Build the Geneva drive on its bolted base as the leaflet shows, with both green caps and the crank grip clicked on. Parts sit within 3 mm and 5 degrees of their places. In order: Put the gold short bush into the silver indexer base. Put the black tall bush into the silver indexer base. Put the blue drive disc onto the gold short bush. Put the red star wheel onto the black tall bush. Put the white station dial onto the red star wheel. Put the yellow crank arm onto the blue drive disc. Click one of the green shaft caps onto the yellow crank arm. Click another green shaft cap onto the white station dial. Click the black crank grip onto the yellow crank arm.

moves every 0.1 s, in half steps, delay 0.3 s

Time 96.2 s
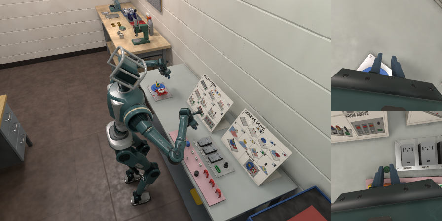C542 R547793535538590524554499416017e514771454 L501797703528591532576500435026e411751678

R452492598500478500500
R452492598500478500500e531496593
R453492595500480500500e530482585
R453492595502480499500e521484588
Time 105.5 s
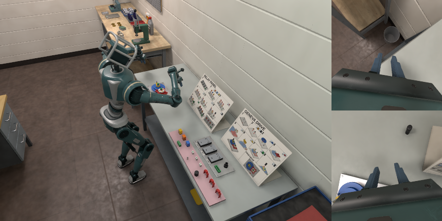C542 R533796670533589531568500427042e515768582 L437796774519591538590500456026e356751728

R603498510501528497500
R595506511501526497500
R580518510501522497500
R558526507501516497500
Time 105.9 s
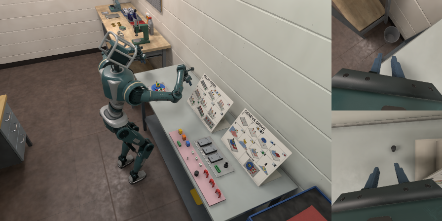C542 R555795672539589523551500414042e514762591 L437796774519591538590500456026e356751728

R529528504501508497500
R510522503
R501516502499502498500
R500510500
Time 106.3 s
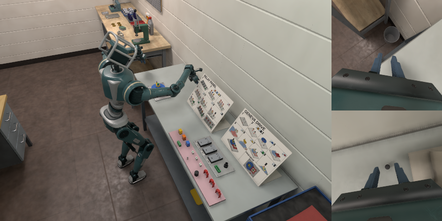C542 R570799674542589517538500407042e511758599 L437796774519591538590500456026e356751728

R500506500
hold
hold
hold
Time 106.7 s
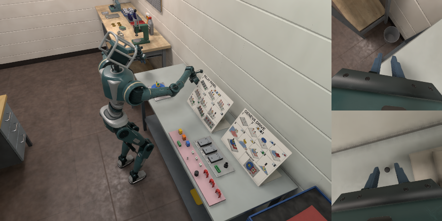C542 R571803674543589517537500407042e511759599 L437796774519591538590500456026e356751728

hold
R496510501
R494520502
R491534505
R489544506501500502490
R492546503
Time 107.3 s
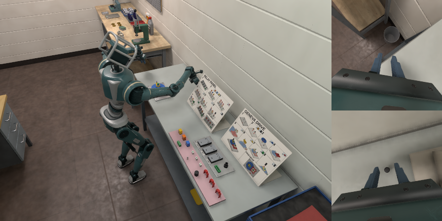C542 R571804674543589517537500407042e510760599 L437796774519591538590500456026e356751728

R498542501500500500486
R500530500
R500518500
R500508500
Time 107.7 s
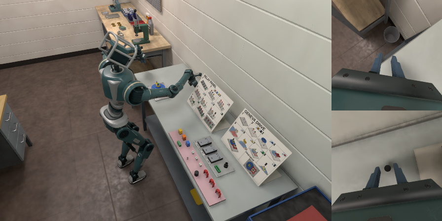C542 R569813675542589517537500407029e509764600 L437796774519591538590500456026e356751728

hold
R500500500
R500500500500500500472
hold
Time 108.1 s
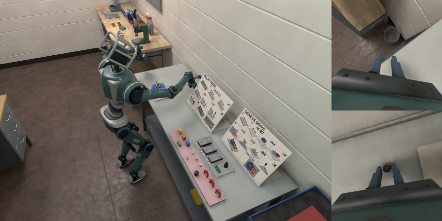C542 R569817675543589517537500407028e508765601 L437796774519591538590500456026e356751728

hold
hold
hold
hold
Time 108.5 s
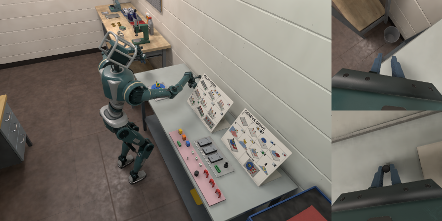C542 R569817675543589517537500407019e508765601 L437796774519591538590500456026e356751728

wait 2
R500488500
R494476500500498500500
R478458504500492500500
R458446508500488500500
R433450513500480500500e510512475
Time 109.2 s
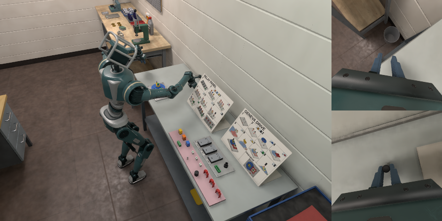C542 R568814675543589517537500407019e509764600 L437796774519591538590500456026e356751728

R413464518500474500500e506518476
R403476520500472500500
R399482519499470503500
R395488521499470503500
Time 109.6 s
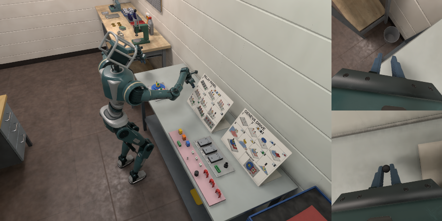C542 R555804678540588524550500414019e511766594 L437796774519591538590500456026e356751728

R395488521498468501500
R395488521498468501500
R397486520501470502500
R397486522501470502500
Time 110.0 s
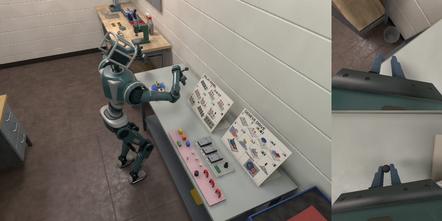C542 R533800682534589532569500427019e511769592 L437796774519591538590500456026e356751728

R399486519498470501500
R399486519500470500500
R397486520500470500500
R398486517500470500500
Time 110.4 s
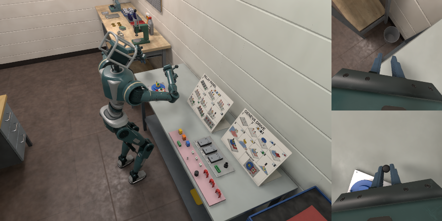C542 R510797686526589538583500445019e509770595 L437796774519591538590500456026e356751728

R398486517500470500500
R404490517501472502500
R418494514499476503500
R442500510500482500500
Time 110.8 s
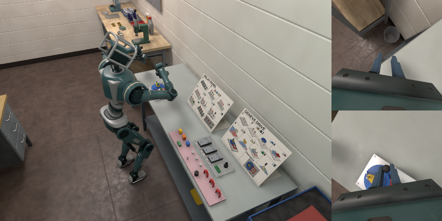C542 R487794691517589543594499465019e506770601 L437796774519591538590500456026e356751728

R468506505500490500500
R486510503
R496512501
R500510500
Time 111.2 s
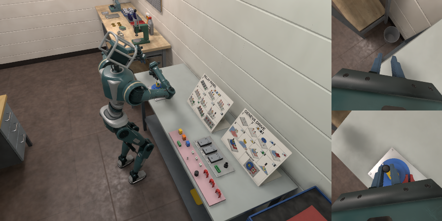C542 R474793693510589545598500478019e502770606 L437796774519591538590500456026e356751728

hold
hold
hold
hold
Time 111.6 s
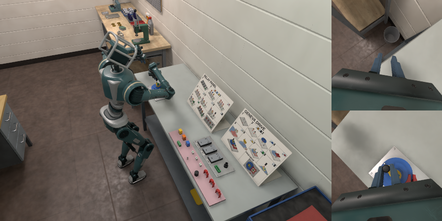C542 R474795693510589545598500478019e502771606 L437796774519591538590500456026e356751728

R502506499e496510499
R502510499
R500512500
R500510500
R500512500
R500514500
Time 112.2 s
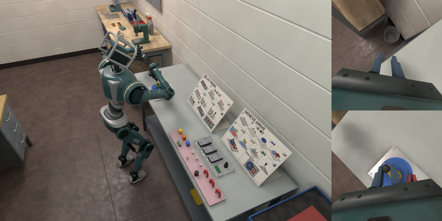C542 R474797693510589545598500478019e501773606 L437796774519591538590500456026e356751728

R500516500
R500516500
R500516500
R499514498
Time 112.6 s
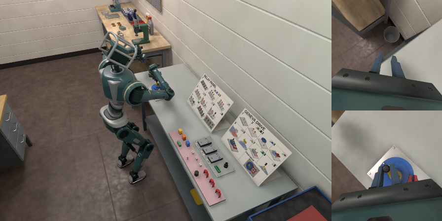C542 R474799693510589545598500478019e501774605 L437796774519591538590500456026e356751728

R499512498
R499512498
hold
hold
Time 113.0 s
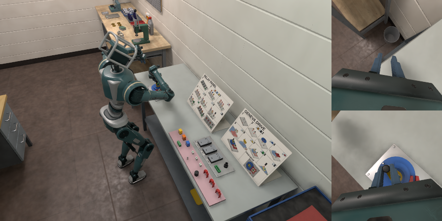C542 R474802693510589545598500478019e501775604 L437796774519591538590500456026e356751728

R500506500
R500502500
R500498500
R500494500
hold
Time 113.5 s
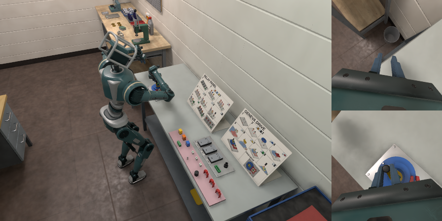C542 R474802693510588545598500478019e501775604 L437796774519591538590500456026e356751728

hold
hold
hold
hold
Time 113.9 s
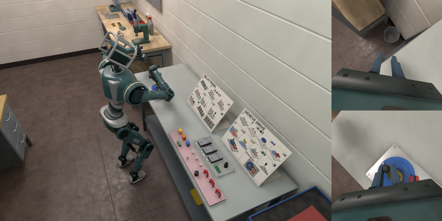C542 R474801693510589545598500478019e501775604 L437796774519591538590500456026e356751728

R500502500
R500506500
hold
R499504498
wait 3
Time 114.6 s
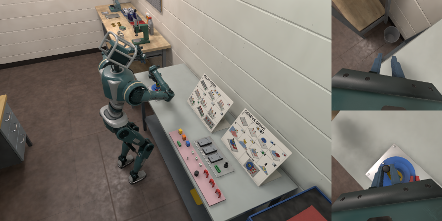C542 R474802693510589545598500478019e501775604 L437796774519591538590500456026e356751728

R500502500498500501514
hold
R500502500500500500500
hold
R500494500
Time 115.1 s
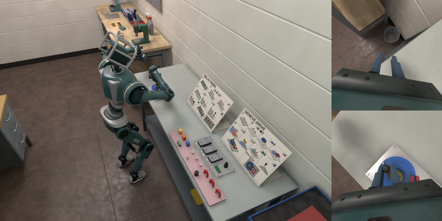C542 R474802693510589545598500478024e501775604 L437796774519591538590500456026e356751728

R500484500
R499464498
R500444494
R496432476500500500528
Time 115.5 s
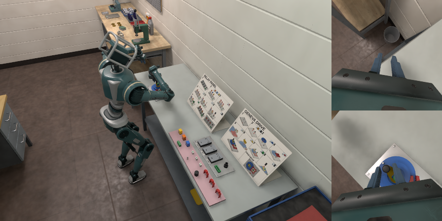C542 R474802693510589545598500478033e501774604 L437796774519591538590500456026e356751728

R488436449
R485442435
R487452434e526476478
R489464446e529464479
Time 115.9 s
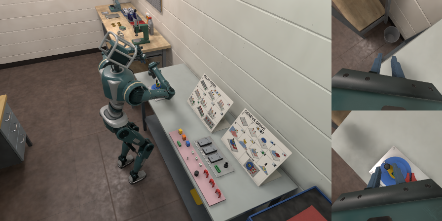C542 R473789689510589545598500479041e504769604 L437796774519591538590500456026e356751728

R494478464e522468484
R495488480e512480492
R497496492
hold
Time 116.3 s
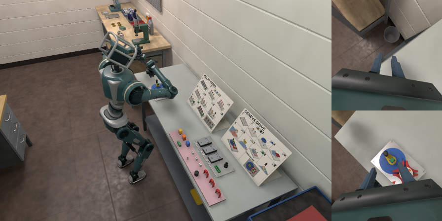C542 R470779676510589545598500479061e509763600 L437796774519591538590500456026e356751728

hold
R500500500500500500540 L500500500500500500540
R500500500500500500540 L500500500500500500540
R500500500500500500540 L500500500500500500540
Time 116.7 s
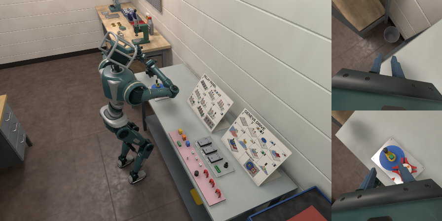C542 R470779675510589545598500479061e510762600 L437796774519591538590500456026e356751728

R500500500500500500537 L500500500500500500540
L500500500500500500532
hold
hold
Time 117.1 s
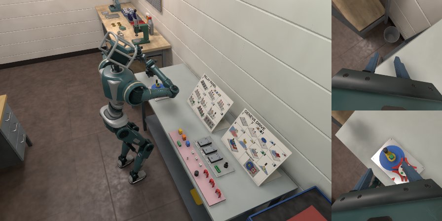C542 R470779675510589545598500479091e510762600 L437796774519591538590500456052e356751728

hold
hold
hold
hold
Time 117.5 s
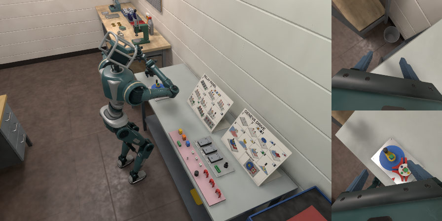C542 R470779675510589545598500479110e510762600 L437796774519591538590500456075e356751728

hold
hold
hold
hold
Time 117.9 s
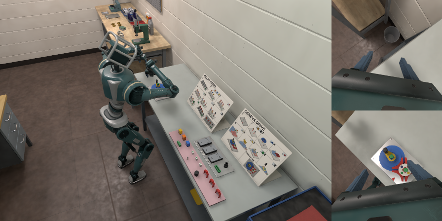C542 R470779675510589545598500479110e510762600 L437796774519591538590500456075e356751728

hold
hold
hold
hold
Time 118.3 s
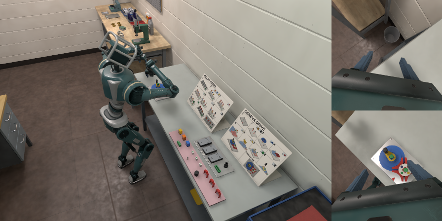C542 R470779675510589545598500479110e510762600 L437796774519591538590500456075e356751728

done
